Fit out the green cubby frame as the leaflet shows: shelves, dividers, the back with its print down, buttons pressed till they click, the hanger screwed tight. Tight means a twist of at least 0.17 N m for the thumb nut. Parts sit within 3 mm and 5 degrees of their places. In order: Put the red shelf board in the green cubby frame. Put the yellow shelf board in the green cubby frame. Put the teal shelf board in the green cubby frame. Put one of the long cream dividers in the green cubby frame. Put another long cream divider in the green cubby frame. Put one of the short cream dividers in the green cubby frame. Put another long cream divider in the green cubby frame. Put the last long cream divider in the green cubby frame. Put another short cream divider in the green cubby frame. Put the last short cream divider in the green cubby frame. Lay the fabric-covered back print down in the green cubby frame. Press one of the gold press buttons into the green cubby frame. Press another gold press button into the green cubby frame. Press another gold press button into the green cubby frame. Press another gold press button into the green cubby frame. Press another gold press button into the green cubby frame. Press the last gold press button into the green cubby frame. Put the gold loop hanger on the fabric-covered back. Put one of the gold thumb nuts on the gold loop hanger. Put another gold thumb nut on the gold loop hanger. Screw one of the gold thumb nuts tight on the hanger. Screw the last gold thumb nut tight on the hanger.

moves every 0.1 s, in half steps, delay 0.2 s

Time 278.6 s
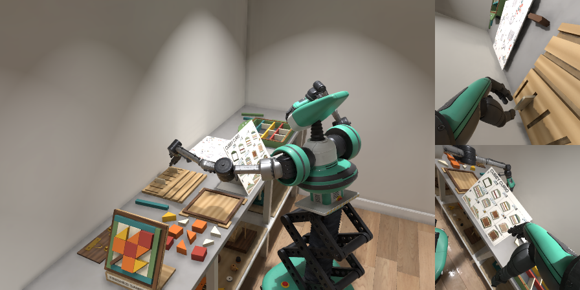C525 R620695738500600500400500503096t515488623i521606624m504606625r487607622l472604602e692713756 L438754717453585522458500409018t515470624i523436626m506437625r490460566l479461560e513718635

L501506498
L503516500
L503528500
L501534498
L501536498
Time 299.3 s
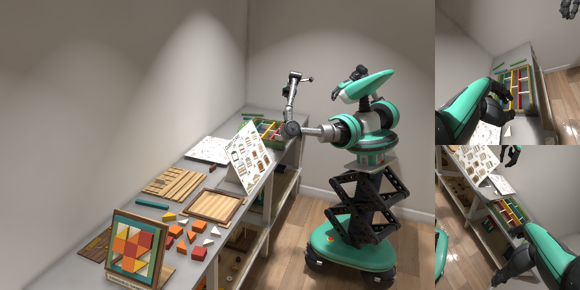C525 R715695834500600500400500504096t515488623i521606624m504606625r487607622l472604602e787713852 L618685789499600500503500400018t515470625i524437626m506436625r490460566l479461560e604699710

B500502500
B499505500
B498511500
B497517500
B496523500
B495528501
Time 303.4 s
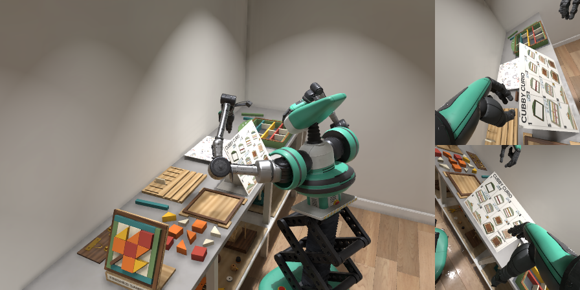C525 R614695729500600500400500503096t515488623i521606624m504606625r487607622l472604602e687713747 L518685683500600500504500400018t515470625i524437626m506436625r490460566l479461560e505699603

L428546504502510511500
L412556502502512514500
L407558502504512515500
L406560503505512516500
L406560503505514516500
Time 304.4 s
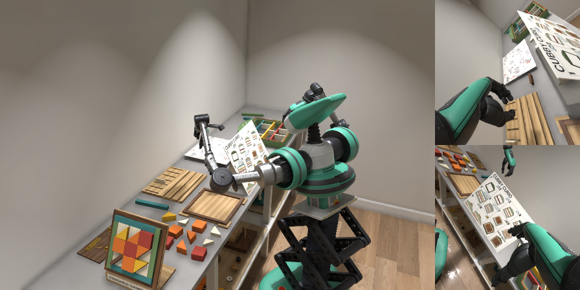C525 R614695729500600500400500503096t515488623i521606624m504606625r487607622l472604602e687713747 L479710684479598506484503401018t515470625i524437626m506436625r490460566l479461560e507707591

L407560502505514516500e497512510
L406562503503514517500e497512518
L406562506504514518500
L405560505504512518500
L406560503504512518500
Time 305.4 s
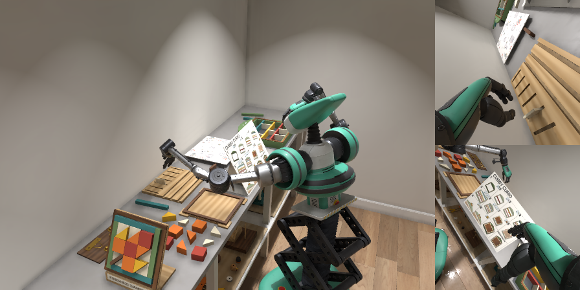C525 R614695729500600500400500503096t515488623i521606624m504606625r487607622l472604602e687713747 L431741685455587520461501408018t515470625i524437626m506436625r490460566l479461560e505716606

L489534502
L499516502
L502506501
hold
hold
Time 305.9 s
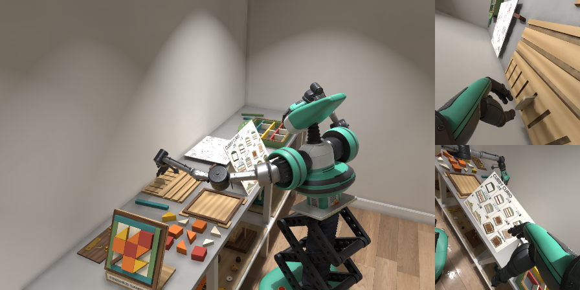C525 R614695729500600500400500503096t515488623i521606624m504606625r487607622l472604602e686713747 L424753686453585522458500409018t515470625i524437626m506436625r490460566l479461560e505718614

hold
L501506498
L501518498
L501530498
L500536500502500501500
L500538500
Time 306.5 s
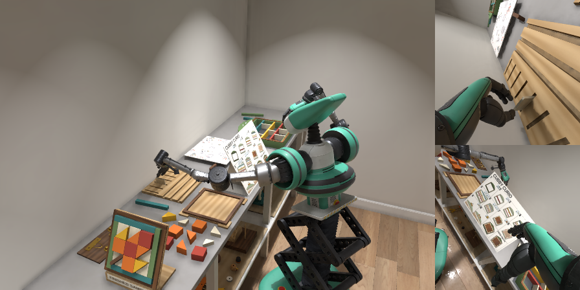C525 R614695729500600500400500503096t515488623i521606624m504606625r487607622l472604602e687713747 L424755686453585522458500409018t515470625i524437626m506436625r490460566l479461560e505719614

L500534500
L500526500
L500516500
hold
hold
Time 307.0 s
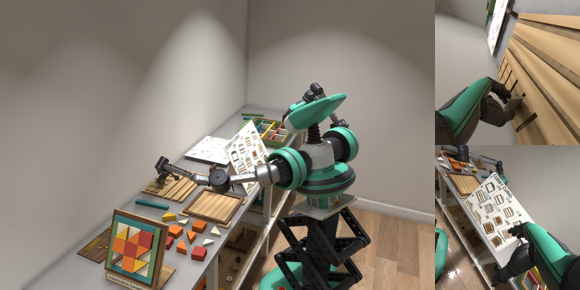C525 R614695729500600500400500503096t515488623i521606624m504606625r487607622l472604602e687713747 L424764686452585522458500409018t515470625i524437626m506436625r490460566l479461560e506722614

L501500498t500497500i500504500m500503500
Lt500494500i500506500m500505500
Li500507500m500505500
Lt500495500i500507499m500505500
Lt500495500i500507499m500505500
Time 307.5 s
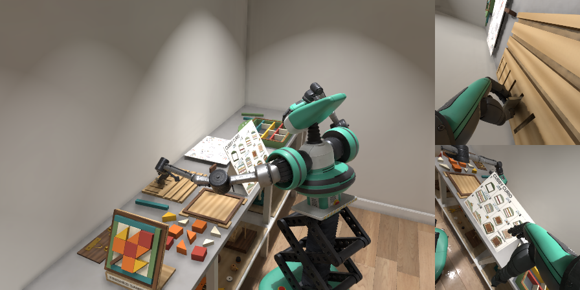C525 R614695729500600500400500503096t515488623i521606624m504606625r487607622l472604602e687713747 L424764686452585522458500409010t515466625i524441626m506440625r490460566l479461560e506723614

Lt500499500i500502500m500505500
Lm500505500
Lt501494498i499504499m500501499
Lt501488497i499506498m500502498r500500497l500499498
Lt501487496l501500497
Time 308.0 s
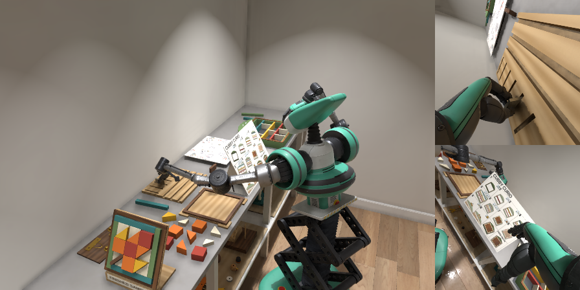C525 R614695729500600500400500503096t515488623i521606624m504606625r487607622l472604602e687713747 L424764686452585522458501409004t515465625i524445626m506446626r490460566l479461560e506723614

Lt501489497m500504498r500500497l501500497
Lr500500497l501500497
Lt501491497r500500497
Lr500500497l500500498
Lr500500497l500500498
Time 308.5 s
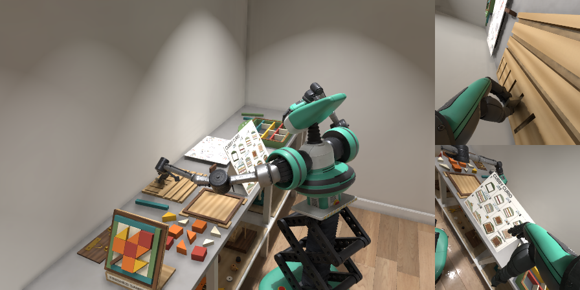C525 R614695729500600500400500503096t515488623i521606624m504606625r487607622l472604602e687713747 L424764686452585522458501409003t515462625i524445626m506444626r490460562l479461555e506723614

hold
L498500499r499499498l500499498
L498494499
L500482500
L500464500i498507497r500499499l500499499
L504442498t500493498i498506498m500503498
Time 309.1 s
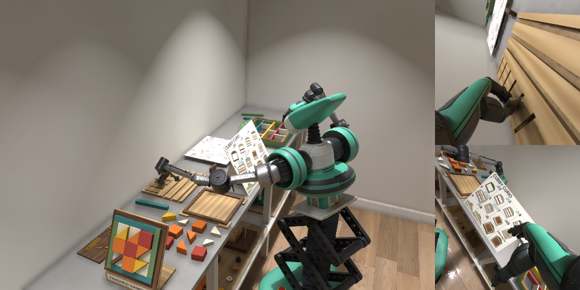C525 R614695729500600500400500503096t515488623i521606624m504606625r487607622l472604602e687713747 L424764686452585522458500409003t515462625i525445626m506444625r490459558l479460552e506722614

L511424498r500498500l500499500e493470480
L524412501498498496500i499505498r500499501l500500501
L540408500497492490500
L554410500496488485500
L563412499496486482500
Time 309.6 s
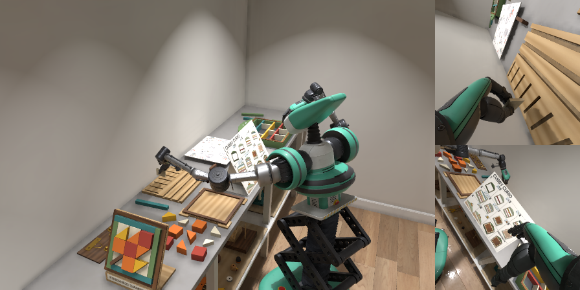C525 R614695729500600500400500503096t515488623i521606624m504606625r487607622l472604602e686713747 L427747686453586521459500409003t514463625i524446626m507444625r490458558l478459552e505717610

L566412501496486482500t502492498
L567412500497486483500t502491497m499505498
L567410500497486483500t502490497r500500499l501500499
L567410500496486482500r500499498
L566412501496486482500i498506498l500499499
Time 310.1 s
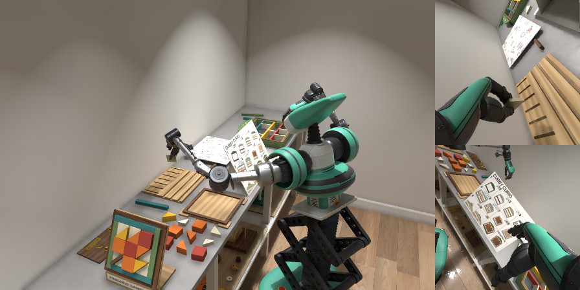C525 R614695729500600500400500503096t515488623i521606624m504606625r487607622l472604602e687713747 L443725686464592513471502404003t515463625i524446626m506444625r490458558l478459552e505711603

L566412501496488482500
L567412500496488482500t502491497i499505498e500466510
L567412500496486482500t502490497i499506498e501462513
L567412500497486483500t502493498i499504499m500503499e500466520
L566412501497486483500r500501501l501501501
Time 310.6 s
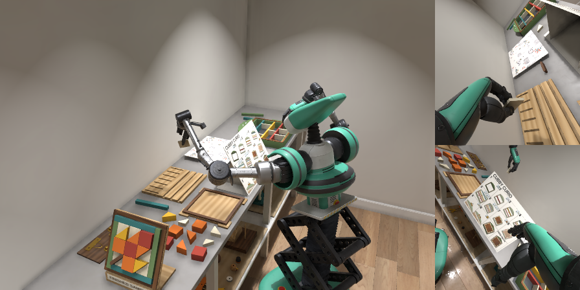C525 R614695729500600500400500503096t515488623i521606624m504606625r487607622l472604602e687713747 L460702686477597507484503401003t515463625i524445626m506444625r490457556l478458551e504705604

L564412500496486482500
L564414500496486482500t501493498i499505498r500501502
L564416500497486483500
L563420499496488485500
L553432499497490488500e510458527
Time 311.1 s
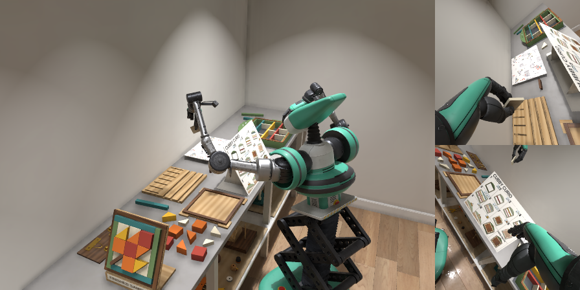C525 R614695729500600500400500503096t515488623i521606624m504606625r487607622l472604602e687713747 L478680686491600502497502400003t515463625i524445626m506444626r490458558l479459552e505695611

Re504498498 L536452499497492490500e510462510
L520472500499496494500e507470498
L507490498e504490495
hold
hold
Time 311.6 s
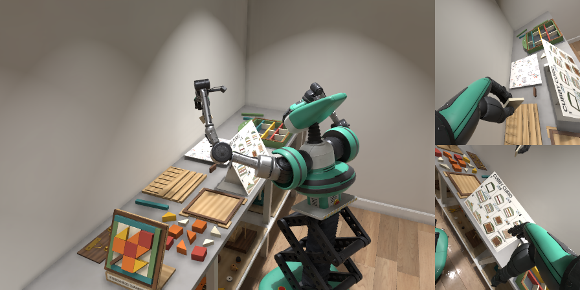C525 R614695729500600500400500503096t515488623i521606624m504606625r487607622l472604602e687712747 L488667686499600500504500400003t515463625i524445626m506444626r490458558l479459552e507686616

hold
hold
hold
B500499500
B501494500
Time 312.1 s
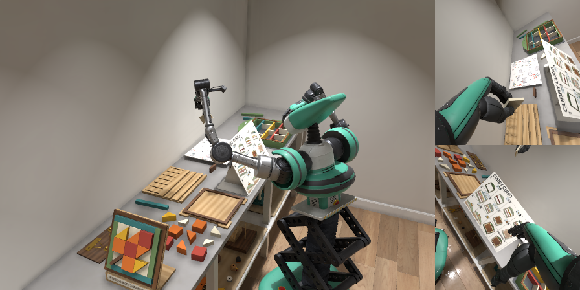C525 R614695729500600500400500503096t515488623i521606624m504606625r487607622l472604602e686713747 L488667685499600500504500400003t515463625i524445626m506444626r490458558l479459552e507685616

B503487500
B505480500
B506473500
Lm500504498l500500501 B508466500
L503498502 B509460500
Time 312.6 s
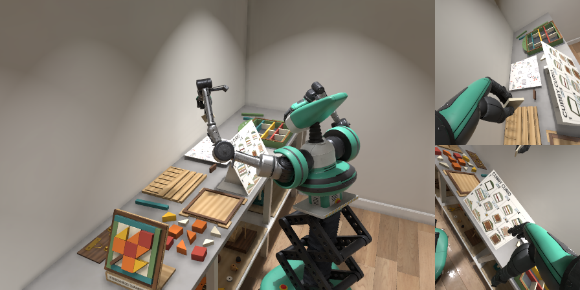C525 R618695733500600500400500503096t515488623i521606624m504606625r487607622l472604602e690713751 L492667690500600500504500400003t515463625i524445626m506444626r490458558l479459552e510685619

B510454499
B511448499
B513443499
B514439500
B515435500
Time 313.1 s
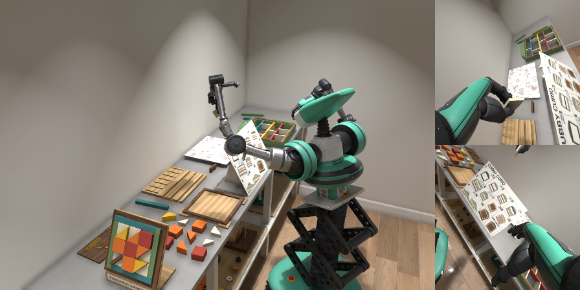C525 R633695751500600500400500503096t515488623i521606624m504606625r487607622l472604602e704713767 L507667708500600500503500400003t515463625i524445626m507444625r490458559l478459553e524685636

B516431500
B516428499
B517426499
B517425499
B517424500
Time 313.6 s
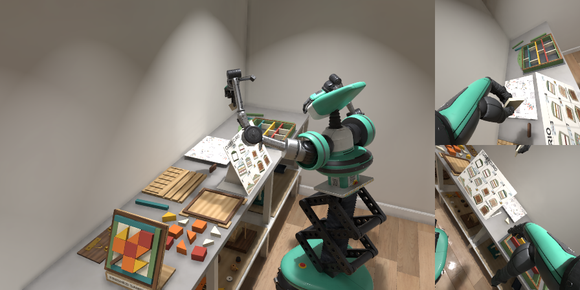C525 R656695778500600500400500503096t515488623i521606624m504606625r487607622l472604602e726713793 L530667735500600500503500400003t515463625i524445626m507444625r490458559l478459553e546685662

B517424500
B517424499
B517425499
B516427499
B516431500
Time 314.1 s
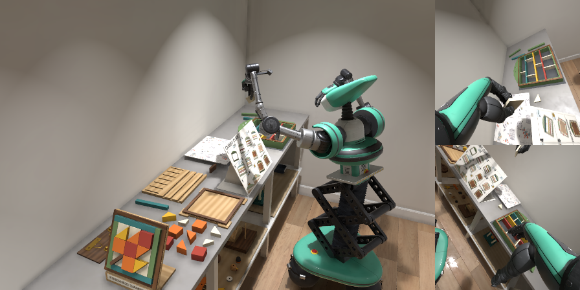C525 R682695808500600500400500503096t515488623i521606624m504606625r487607622l472604602e752713823 L556667765499600500503500400003t515463625i524445626m507444625r490458559l478459553e572685692

B515434500
B514438500
B513442499
B512447499
B511452500
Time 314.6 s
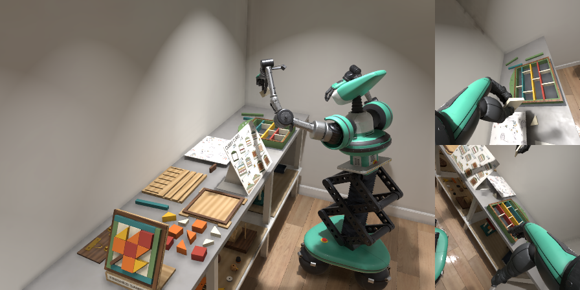C525 R705695834500600500400500503096t515488623i521606624m504606625r487607622l472604602e776713850 L579667792499600500503500400003t515463625i524445626m507444625r490458559l478459553e595685719

B509459500
B508465500
Lt503493498i499504499m499504498 B506472499
B505478500
B503486500
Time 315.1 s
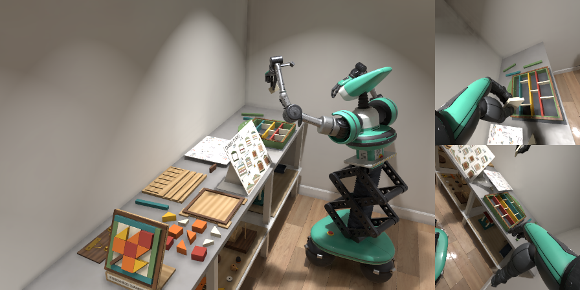C525 R720695851500600500400500503096t515488623i521606624m504606625r487607622l472604602e791713868 L594667809499600500503500400003t515463625i524445626m507444625r490458559l478459553e611685737

B502492500
hold
hold
hold
Lt501493498m500503499
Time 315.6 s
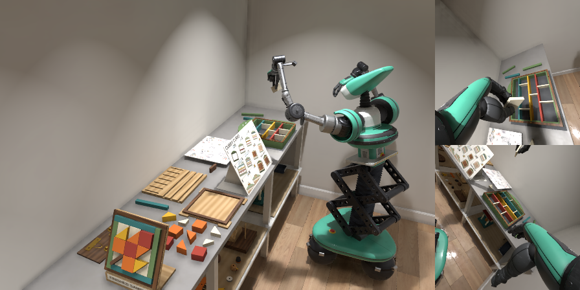C525 R724695855500600500400500504096t515488623i521606624m504606625r487607622l472604602e796713873 L597667813499600500503500400003t516463625i524445626m506445625r490458559l478459553e615685743

hold
hold
hold
L497510508500502503500
L495524521503504507500
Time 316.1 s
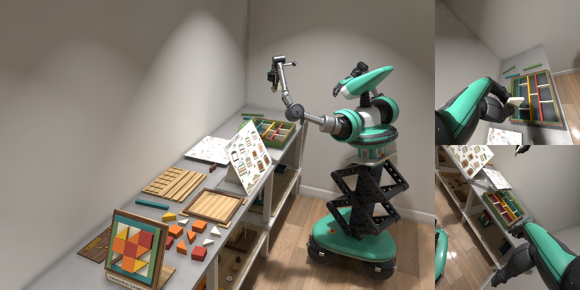C525 R724695855500600500400500504096t515488623i521606624m504606625r487607622l472604602e796713873 L597667813499600500503500400003t516463625i524445626m506444625r490458559l478459553e615685743

L488548541503508512500
L482566556503510517500
L479578566505512521500
L480582572506512522500
L480586572505514523500t501492498i499506498m500504498
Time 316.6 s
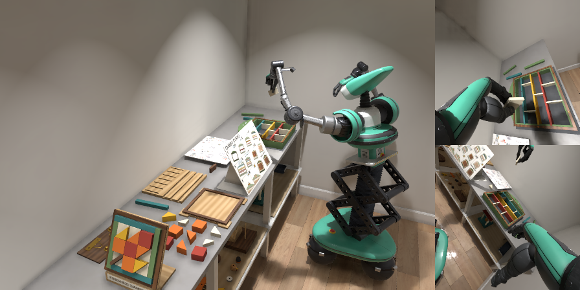C525 R724695855500600500400500504096t515488623i521606624m504606625r487607622l472604602e796713873 L594678822490599502497502400003t515463625i524445626m506444625r490458559l478459553e614690743

L479586571505514523500t501491498r500499499l500500499
L479586571505514523500t501490497r499499498e497532510
L478586573506512522500l500499498e499530512
L479586571506512522500m499505498
L479586571506514522500t501491497r500499499
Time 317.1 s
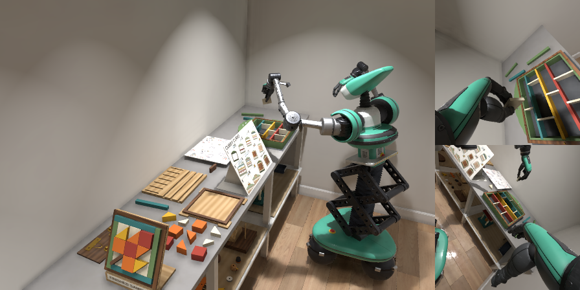C525 R724695855500600500400500504096t515488623i521606624m504606625r487607622l472604602e796713873 L587700840471595508484504401003t515463625i525445626m507444625r490457557l478459552e613700746

L478586573507514525500
L478586572507514525500
L478586573505512523500
L479586571506512522500
L478586568507514525500
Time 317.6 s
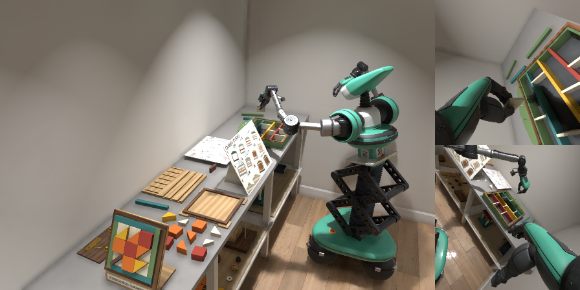C525 R724695855500600500400500504096t515488623i521606624m504606625r487607622l472604602e796713873 L581721859454587517472504404003t515463625i525445626m506445625r490457556l478458551e614708752

L480586562507514525500e513530529
L483578547506510519500
L489568532
L495550514
L498532503t501492498m500503498
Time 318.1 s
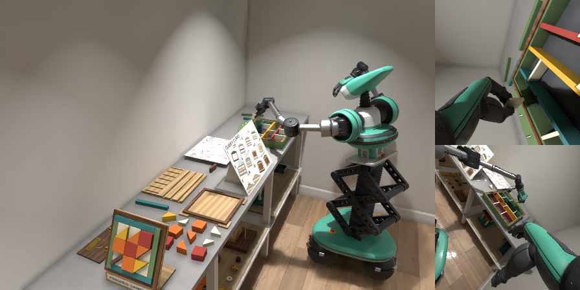C525 R724695855500600500400500504096t515488623i521606624m504606625r487607622l472604602e796713873 L576742874442577525462502408003t515463625i525445626m506445625r490457556l478458551e617716761

L498514499t501493498i498504498r500501501l501501501
L500504500
Lm500503499r500501501l501501501
Lr500500501l500500501
hold
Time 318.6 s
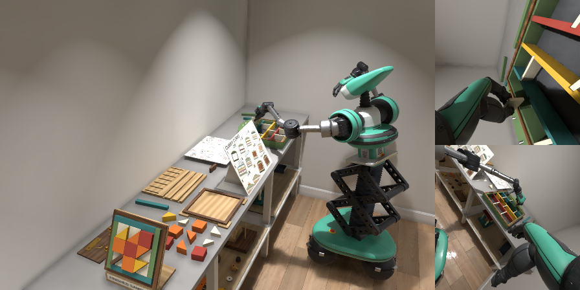C525 R724695855500600500400500504096t515488623i521606624m504606625r487607622l472604602e796713873 L575748875442577526462502408003t515463625i524445626m506445625r490458557l479459552e618719762

L500502500498500499500
L499508502496498499500
L499512504496496499500
L501514506496494499500
L500512503497494500500
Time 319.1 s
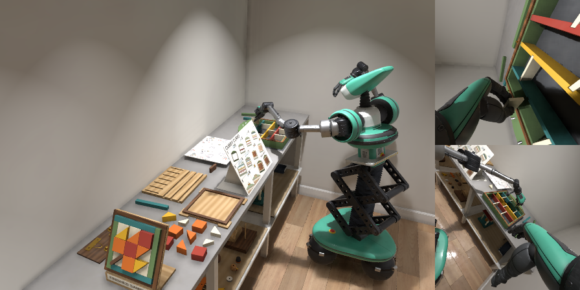C525 R724695855500600500400500504096t515488623i521606624m504606625r487607622l472604602e796713873 L575750875442578524463500407003t515463625i524445626m506444625r490458558l478459553e618719763

L500510500499498504500
L501508498500502503500
L500504497500506503500
L498500496500510500500
L499500494500512500500
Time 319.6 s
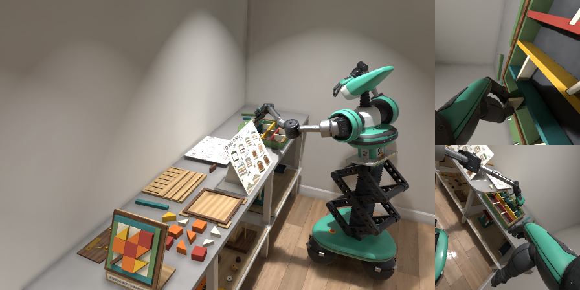C525 R724695855500600500400500504096t515488623i521606624m504606625r487607622l472604602e796713873 L575752876440577522464499407003t515463625i524445626m506444625r490458558l478459553e619720764

hold
L503502500500498497500
L503504502500494497500
hold
hold
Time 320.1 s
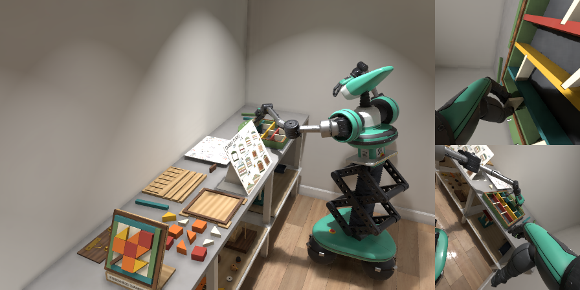C525 R724695855500600500400500504096t515488623i521606624m504606625r487607622l472604602e796713873 L575753875442578524460499408003t515463625i524445626m506444625r490458558l478459553e619720763

L501498498
hold
hold
L497500500501498496500
L496500499500498490500
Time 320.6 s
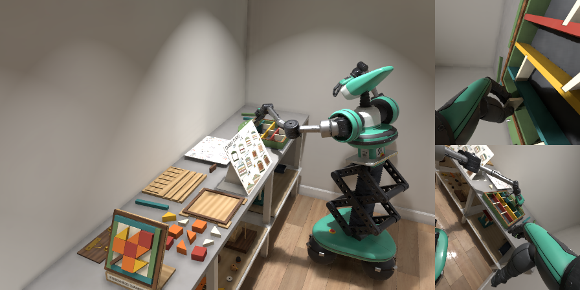C525 R724695855500600500400500504096t515488623i521606624m504606625r487607622l472604602e796713873 L575753875442578524461499408003t515463625i524445626m506444625r490458558l478459553e619720764

L497500500499500492500
L499500502499502494500
L499500502498504496500
L497500500498504496500
L497502500496500495500
